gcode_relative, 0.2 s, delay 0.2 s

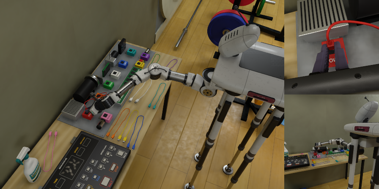R 938 355 926, 71 1 -71, 1 -100 0, 13. Base. Camera 209 1309 2415, 23 -62 -75, -92 -39 4

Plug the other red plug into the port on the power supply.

G91 G1 X0.6 Y0.9 Z-3.1 A0.0 B0.0 C0.0 S0.0
